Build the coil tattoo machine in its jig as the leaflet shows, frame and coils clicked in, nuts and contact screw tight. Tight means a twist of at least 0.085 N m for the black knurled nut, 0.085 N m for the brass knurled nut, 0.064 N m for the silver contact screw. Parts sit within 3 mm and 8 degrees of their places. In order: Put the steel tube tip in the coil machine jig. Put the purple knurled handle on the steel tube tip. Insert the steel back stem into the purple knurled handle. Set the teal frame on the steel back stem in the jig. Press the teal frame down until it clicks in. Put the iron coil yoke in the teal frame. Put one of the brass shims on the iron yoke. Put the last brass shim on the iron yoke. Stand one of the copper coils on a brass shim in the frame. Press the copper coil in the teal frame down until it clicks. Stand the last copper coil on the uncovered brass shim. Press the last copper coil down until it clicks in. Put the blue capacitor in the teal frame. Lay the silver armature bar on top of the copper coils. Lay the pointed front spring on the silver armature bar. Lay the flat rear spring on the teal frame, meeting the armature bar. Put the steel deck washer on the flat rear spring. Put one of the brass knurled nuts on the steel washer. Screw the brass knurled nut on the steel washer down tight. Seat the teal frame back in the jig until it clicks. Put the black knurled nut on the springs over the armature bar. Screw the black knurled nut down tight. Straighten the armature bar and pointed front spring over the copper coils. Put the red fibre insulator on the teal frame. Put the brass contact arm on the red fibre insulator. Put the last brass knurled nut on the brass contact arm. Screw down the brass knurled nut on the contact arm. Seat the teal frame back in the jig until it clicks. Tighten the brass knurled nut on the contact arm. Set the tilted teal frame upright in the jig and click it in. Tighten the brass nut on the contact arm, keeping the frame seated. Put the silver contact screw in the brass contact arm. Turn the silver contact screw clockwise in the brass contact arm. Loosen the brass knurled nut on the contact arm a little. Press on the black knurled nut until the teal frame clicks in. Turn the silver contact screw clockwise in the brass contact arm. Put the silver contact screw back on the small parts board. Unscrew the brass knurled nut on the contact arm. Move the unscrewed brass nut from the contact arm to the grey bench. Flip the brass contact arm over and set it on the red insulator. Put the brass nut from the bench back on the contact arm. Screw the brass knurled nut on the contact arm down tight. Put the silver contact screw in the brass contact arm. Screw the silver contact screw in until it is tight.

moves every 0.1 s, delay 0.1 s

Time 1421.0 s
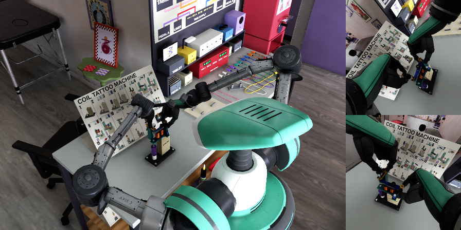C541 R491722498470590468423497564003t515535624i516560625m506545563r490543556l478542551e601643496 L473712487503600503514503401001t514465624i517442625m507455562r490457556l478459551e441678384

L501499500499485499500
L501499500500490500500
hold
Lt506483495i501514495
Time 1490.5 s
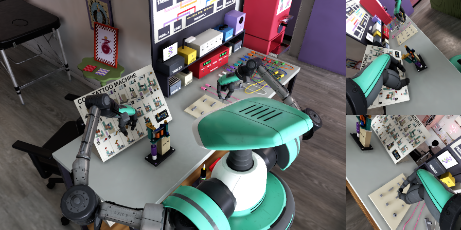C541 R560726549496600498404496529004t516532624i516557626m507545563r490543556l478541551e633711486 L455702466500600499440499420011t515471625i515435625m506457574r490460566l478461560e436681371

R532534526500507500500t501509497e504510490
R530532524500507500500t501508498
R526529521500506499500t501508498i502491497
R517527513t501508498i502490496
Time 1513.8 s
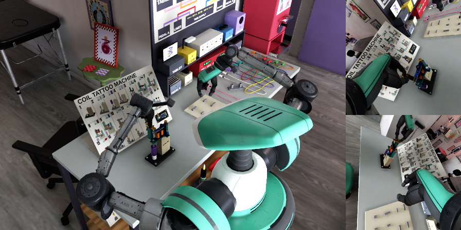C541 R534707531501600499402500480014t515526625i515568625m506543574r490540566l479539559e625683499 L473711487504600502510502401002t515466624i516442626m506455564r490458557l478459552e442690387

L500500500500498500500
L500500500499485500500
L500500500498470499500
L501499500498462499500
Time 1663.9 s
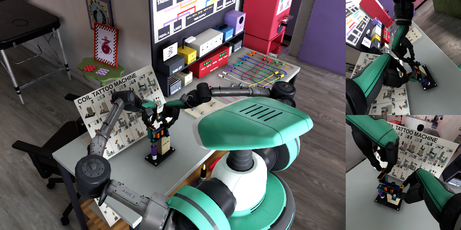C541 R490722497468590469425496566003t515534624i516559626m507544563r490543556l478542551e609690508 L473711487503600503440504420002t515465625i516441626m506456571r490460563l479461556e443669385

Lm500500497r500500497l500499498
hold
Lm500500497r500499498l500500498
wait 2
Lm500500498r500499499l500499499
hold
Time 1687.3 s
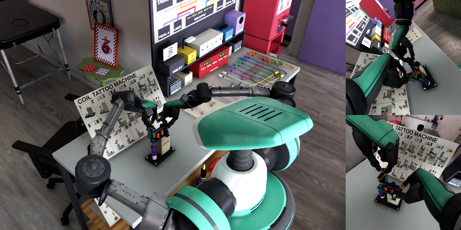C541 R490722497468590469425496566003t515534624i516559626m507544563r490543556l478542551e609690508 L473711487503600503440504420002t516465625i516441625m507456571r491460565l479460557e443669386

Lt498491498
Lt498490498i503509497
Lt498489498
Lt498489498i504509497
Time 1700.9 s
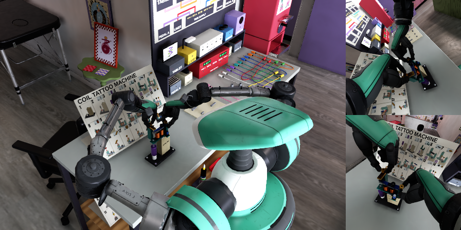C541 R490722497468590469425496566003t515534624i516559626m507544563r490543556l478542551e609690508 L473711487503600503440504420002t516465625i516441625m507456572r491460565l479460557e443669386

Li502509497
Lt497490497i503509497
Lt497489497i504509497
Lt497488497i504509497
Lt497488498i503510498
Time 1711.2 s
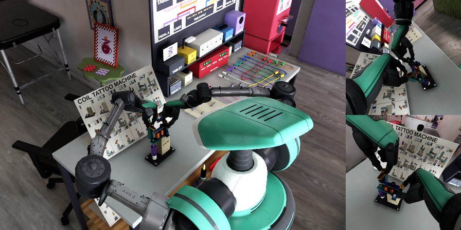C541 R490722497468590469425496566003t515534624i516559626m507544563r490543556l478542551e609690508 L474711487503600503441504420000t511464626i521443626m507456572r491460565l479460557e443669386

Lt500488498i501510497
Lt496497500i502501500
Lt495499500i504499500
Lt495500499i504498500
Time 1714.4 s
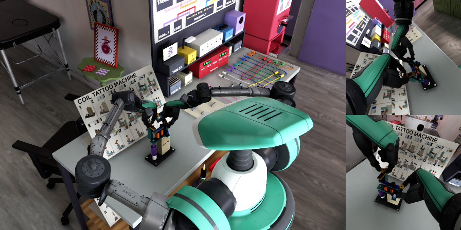C541 R490722497468590469425496566003t515534624i516559626m507544563r490543556l478542551e609690508 L473711487503600503440504420003t516466625i516441625m507456572r491460565l479460557e443669386

Li502509498
Lt498491497
Lt498490497i504509497
Lt497489497
Li504510497
Lt497488498
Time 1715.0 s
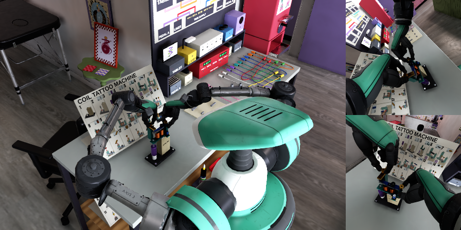C541 R490722497468590469425496566003t515534624i516559626m507544563r490543556l478542551e609690508 L474711487503600503440504420001t514465625i519442625m507456572r491460565l479460557e443669386

Lt497487498i502510498
hold
Lt494496499i503501500
Lt493499499i504498500
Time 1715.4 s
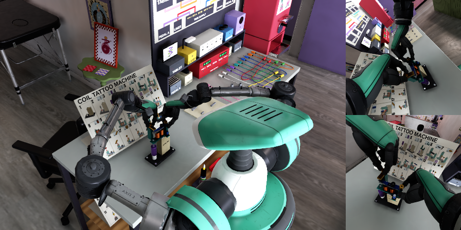C541 R490722497468590469425496566003t515534624i516559626m507544563r490543556l478542551e609690508 L473711487503600503441504420000t509464626i524445626m507456572r491460565l479460557e443669385

Lt493500499i504497500
Lt499503500i500495500
Lt505506500i494494500
Lt511506500i490494500
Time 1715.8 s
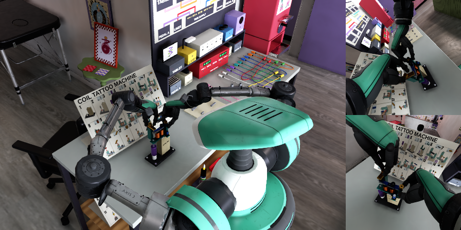C541 R490722497468590469425496566003t516534624i516559626m507544563r490543556l478542551e609690508 L473711487503600503441504420000t503464625i528442626m507456572r491460565l479460557e443669386

Lt512504500i490496500
Lt508499499i494501499
Lt503493499i498507499
Lt501489498i501511498
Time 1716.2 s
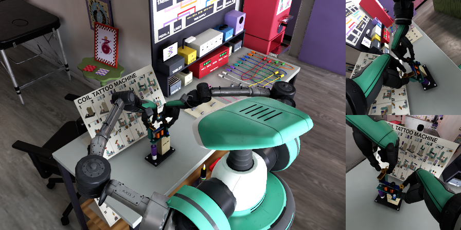C541 R490722497468590469425496566003t516534624i516559626m507544563r490543556l478542551e609690508 L473711487503600503440504420007t516468625i516437626m507456572r491460565l479460557e443669386

Lt498490498i501510498
L500499500
Lt498491497i502509497
Lt498490497i503509497
Lt497489497i504509497
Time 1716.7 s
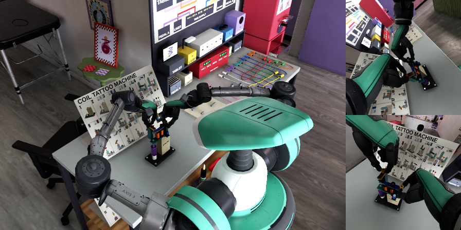C541 R490722497468590469425496566003t516534624i516559626m507544563r490543556l478542551e609690508 L474711487503600503440504420002t515465625i517441625m507456572r491460565l479460557e443669386

hold
Lt497488498i503510498
Lt497487498
Li501511497
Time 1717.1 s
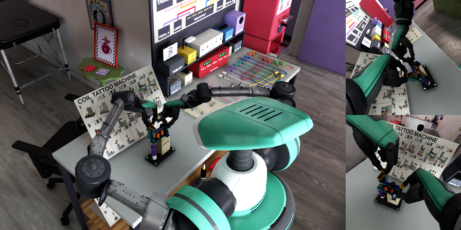C541 R490722497468590469425496566003t515534624i516559626m507544563r490543556l478542551e609690508 L473711487503600503441504420000t511464626i522443626m507456572r491460565l479460557e443669386

Lt495496499i502502499
Lt494498499i504500500
Lt493499499i505498500
Lt497501500i502497500
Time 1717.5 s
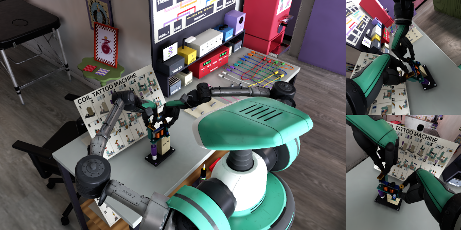C541 R490722497468590469425496566003t515534624i516559626m507544563r490543556l478542551e609690508 L473711487503600503441504420000t505463625i526444626m507456572r491460565l479460557e443669386

Lt503505500i497494500
Lt509506500i491494500
Lt512506500i489495500
Lt509502499i492499499
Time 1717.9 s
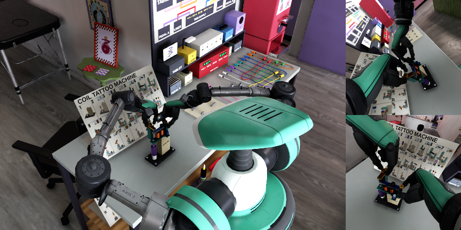C541 R490722497468590469425496566003t516534624i516559626m507544563r490543556l478542551e609690508 L473711487503600503440504420006t509467625i521438626m507456572r491460565l479460557e443669386

Lt505496499i497505499
Lt502490498i500510498
Lt501489498i501511498
Lt498490498
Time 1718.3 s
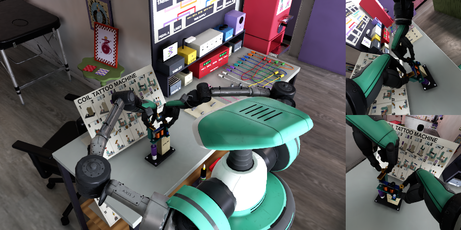C541 R490722497468590469425496566003t516534624i516559626m507544563r490543556l478542551e609690508 L473711487503600503440504420003t516466625i516441625m507456572r491460565l479460557e443669386

Li502509498
hold
Lt498490497i504509497
Lt497489498
Lt497488498i504510497
Lt497487498
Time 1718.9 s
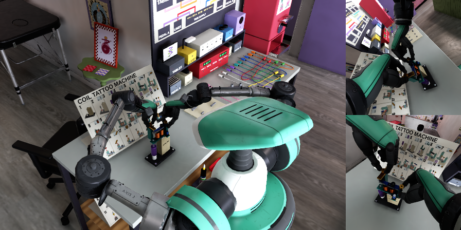C541 R490722497468590469425496566003t516534624i516559626m507544563r490543556l478542551e609690508 L473711487503600503441504420002t513465625i519442626m507456572r491460565l479460557e443669386

Li502510498
Li500510497
Lt495497499i503501500
Lt493500499i504498500
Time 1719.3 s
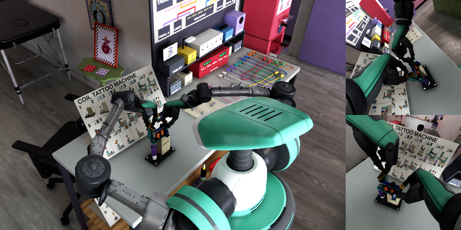C541 R490722497468590469425496566003t515534624i516559626m507544563r490543556l478542551e609690508 L473711487503600503441504420000t509463626i524445626m507456572r491460565l479460557e443669386

Li504497500
Lt501504500i500495500
Lt507506500i493494500
Lt512506500i489494500
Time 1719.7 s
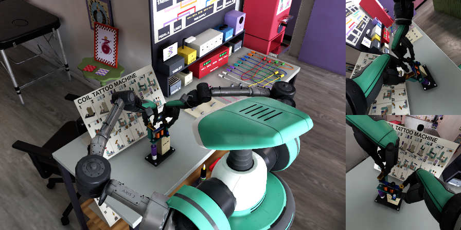C541 R490722497468590469425496566003t516534624i516559626m507544563r490543556l478542551e609690508 L473711487503600503440504420000t503463625i527442626m507456572r491460565l479460557e443669386

Lt511503500i490497500
Lt507499499i495502499
Lt503493499i499508499
Lt501489498i501511498
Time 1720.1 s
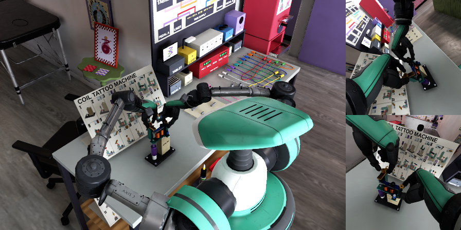C541 R490722497468590469425496566003t516534624i516559626m507544563r490543556l478542551e609690508 L473711487503600503440504420006t516467625i516438625m507456572r491460565l479460557e443669386

Lt498490498i501510498
hold
Li502509497
Lt497490497i503509497
Rt501518494 Li504509497
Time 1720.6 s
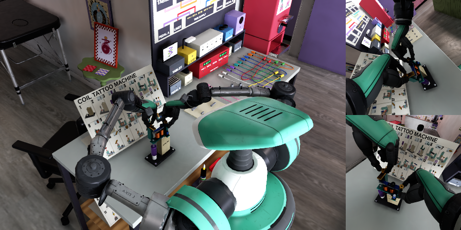C541 R490722497468590469425496566003t516534624i516559626m507544563r490543556l478542551e609690508 L474711487503600503441504420002t515466625i516441626m507456572r491460565l479460557e443669386

Lt496488498i504509498
Li503510497
Lt497487498i502510497
Li501510497
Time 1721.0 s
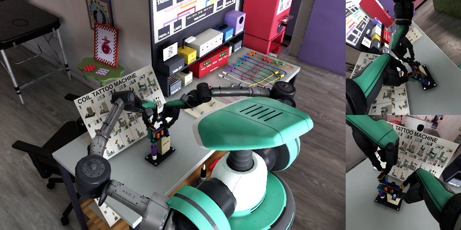C541 R490722497468590469425496566003t515534624i516560626m507544563r490543556l478542551e609690508 L474711487503600503441504420000t513465626i522443626m507456572r491460565l479460557e443669386

Lt493496499i503502500
Lt491498498i504498500
Lt491499498i505497500
Lt497502499i501495500
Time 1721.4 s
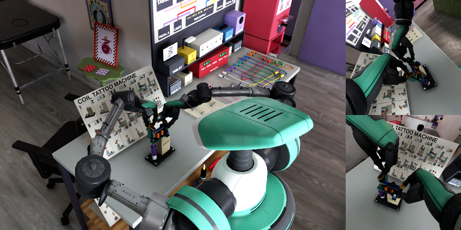C541 R490722497468590469425496566003t515534624i516560626m507544563r490543556l478542551e609690508 L473711487503600503441504420000t505463625i526444625m507456572r491460565l479460557e443669385

Lt504506500i496494500
L500499499t510506500i490494500
Lt512505500i489496500
Lt509500500i493500500
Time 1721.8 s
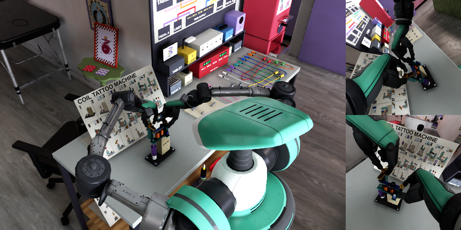C541 R490722497468590469425496566003t515534624i516560626m507544563r490543556l478542551e609690508 L473711487503600503440504420006t510468625i521437625m507456572r491460565l479460557e443669386

Lt504495499i497506499
Lt501490498i500510498
Lt500489498i501511498
Lt498491498
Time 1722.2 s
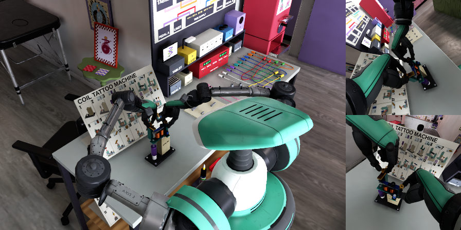C541 R490722497468590469425496566003t515534624i516560626m507544563r490543556l478542551e609690508 L473711487503600503440504420002t516465624i516441625m507456572r491460565l479460557e443669386

Lt498491498i502509498
Lt498491498i503509497
L500500500t497490498i504509497
Lt497489498i504510497
Lt496488498i503510497
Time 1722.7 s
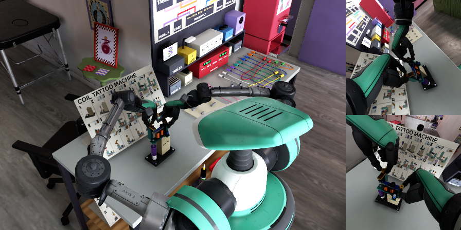C541 R490722497468590469425496566003t515534624i516560626m507544563r490543556l478542551e609690508 L474711487503600503441504420001t514465625i519442626m507456572r491460565l479460557e443669386

hold
Lt497488497i501510497
hold
Lt497492498i501505499
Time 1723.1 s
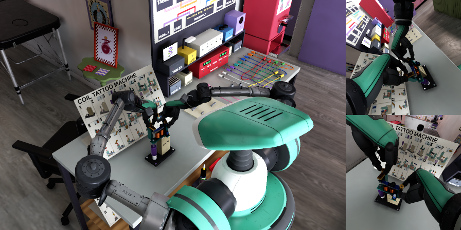C541 R490722497468590469425496566003t515534624i516560626m507544563r490543556l478542551e609690508 L474711486503600503441504420000t512464626i522444625m507456572r491460565l479460557e443669385

Lt493497499i503499500
Lt491499499i505496500
Lt494500499i503495500
Lt501504499i498494500
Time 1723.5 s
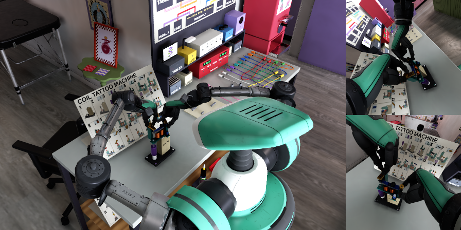C541 R490722497468590469425496566003t515534624i516560626m507544563r490543556l478542551e609690508 L473711487503600503441504420000t504463625i527444625m507456572r491460565l479460557e443669386

Lt507506500i492494501
Lt511506500i490495500
Lt499499500i501501500
Lt500499500i500501500m500500501r500500501l500501501
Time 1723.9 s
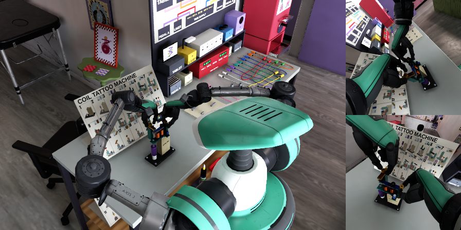C541 R490722497468590469425496566003t515534624i516560626m507544563r490543556l478542551e609690508 L473711487503600503440504420007t512468625i519437626m507456572r491460565l479460557e443669386

Lt503502499i496499500m499501503l500501502
hold
hold
L500500500t502499500i499502500
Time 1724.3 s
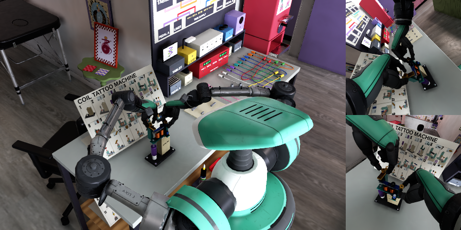C541 R490722497468590469425496566003t515534624i516560626m507544563r490543556l478542551e609690508 L473711487503600503440504420007t513469624i517437626m506457574r491460565l479461559e443669386

L500501500500499500500i499502500
hold
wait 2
Lt500495500i501506500
hold
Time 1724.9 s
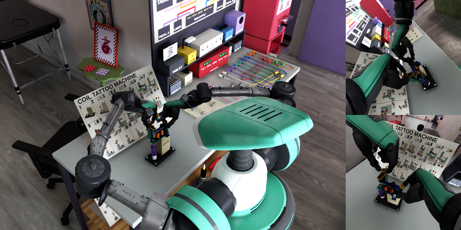C541 R490722497468590469425496566003t515534624i516560626m507544563r490543556l478542551e609690508 L473712487503600503441504419005t515468624i515438626m506457574r491460565l479461559e443669385

Lt500495500i501506500
Lt500496498i500504498m500500499
Lt501492497i501508496m500500497r499500498l500500498
Rt503518494i503483494 Li501508497r500500497
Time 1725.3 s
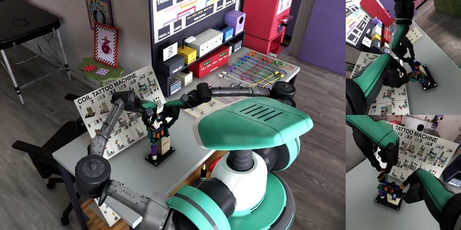C541 R490722497468590469425496566003t515534624i516560626m507544563r490543556l478542551e609690508 L473711487503600503441504419002t515466625i516441626m506457574r491460565l479461559e443669385

Lt500492498i501509498m500500497l501500497
Lm500500497r500500497
Lm500500497r500500497l501499498
Lt501492498m500500497l500500498
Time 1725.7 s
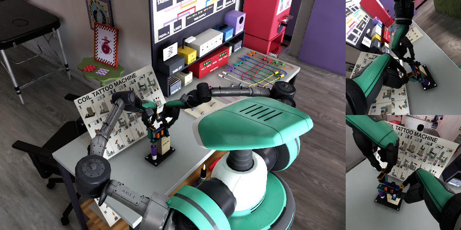C541 R490722497468590469425496566003t515534624i516560626m507544563r490543556l478542551e609690508 L474712487503600503441504419002t515466624i516442626m506457570r490460562l479461556e443669385

Lm500500497r500500497l500500498
hold
Lm500500497r500499498l500499498
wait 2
Lm500499499r499499499l500499499
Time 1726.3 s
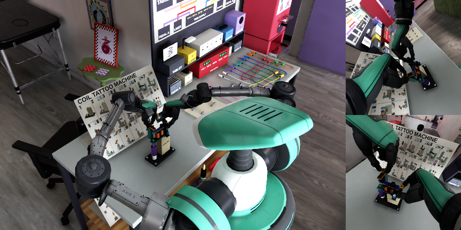C541 R490722497468590469425496566003t516534624i516560626m507544563r490543556l478542551e609690508 L474711487503600503441504419002t515466625i516442626m506455565r490458557l478459552e443669385

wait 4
Lt501497499i501503499m500500501r500500501l500500501
Lt500504500i500496500m500500502r500501502l500500502
Lt500505500i500495500m500500503r500501503l500501502
Lm500500503l501501502
Lt501502500i499498500r500500502
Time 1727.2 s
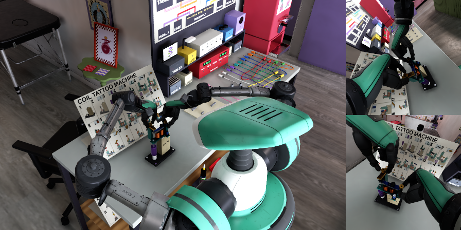C541 R490722497468590469425496566003t516534624i516560626m507544563r490543556l478542551e609690508 L473712487503600503441504419008t515469625i516438626m506455567r490459560l478459554e443669385

Lm500500502r500500502l501500502
Lt501499500i499501500
Lt501495499i501505499m500500502
Lt500491499i501509499r500500501
Lt500488498i501512498
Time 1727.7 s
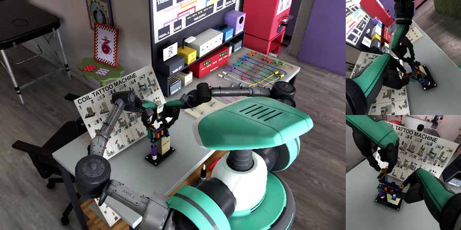C541 R490722497468590469425496566003t516534624i516560626m507544563r490543556l478542551e609690508 L473712487503600503441504419005t516468624i516440626m506455570r490459562l479460556e443669385

Lt498491498i501510498l500500501
Lr500500501
Lt497491498i502509497m500500501
Li503510497
Lt497490498i504510497
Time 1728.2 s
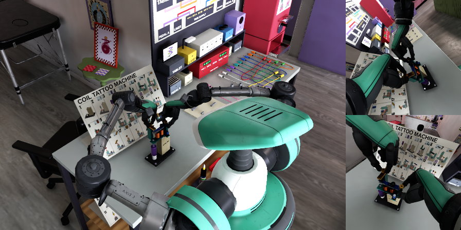C541 R490722497468590469425496566003t516534624i516560626m507544563r490543556l478542551e609690508 L474711487503600503441504419002t515466625i516442626m506455571r490459563l479460557e443669385

Lt497489498i504510497
Lt496488498i503511497
Li502511497
Lt498488497
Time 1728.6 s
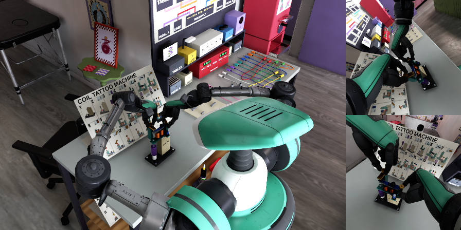C541 R490722497468590469425496566003t515535624i516560626m507544563r490543556l478542551e609690508 L474711487503600503441504419000t512465626i522444626m506455571r490459563l479460557e443669385

Lt493497499i503502500
Lt491499499i504498500
Lt491500499i504497500
Lt499503499i501495500
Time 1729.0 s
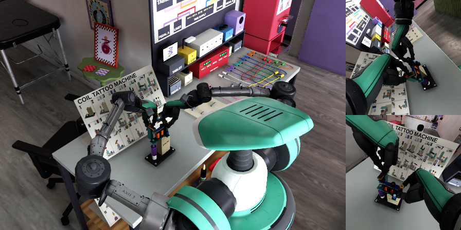C541 R490722497468590469425496566003t515535624i516560626m507544563r490543556l478542551e609690508 L473711487502600503441504419000t504464625i526445626m506455571r490459563l479460557e443669385

L500499500t506506499i495493500
Lt511506500i490494500
Lt511505500i489496500
Lt507499500i494501500
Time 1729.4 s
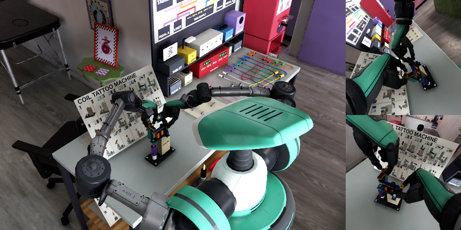C541 R490722497468590469425496566003t516534624i516560626m507544563r490543556l478542551e609690508 L473711487503600503441504419008t511469625i520438626m506455571r490459563l479460557e443669386

Lt503493499i498507499
Lt501489498i501512498
Lt499490498i502511498
Lt498491498
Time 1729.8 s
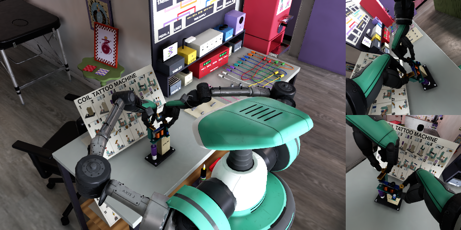C541 R490722497468590469425496566003t516534624i516560626m507544563r490543556l478542551e609690508 L473711487503600503441504419003t516466624i516442626m506455571r490459563l479460557e443669386

Li502509497
Lt498491498i502509497
Lt497490498i503510497
Lt497489498i504510497
Lt497488497
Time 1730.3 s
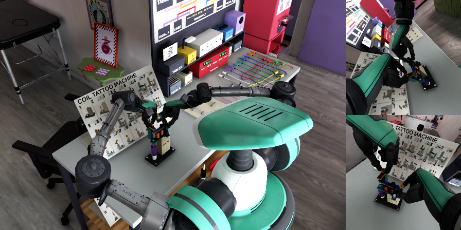C541 R490722497468590469425496566003t516535624i516560626m507544563r490543556l478542551e609690508 L473711487503600503441504419002t514466625i518442627m506455571r490459563l479460557e443669386

Lt497488497i502511497
hold
Lt494496499i503502500
Lt492498499i504500500
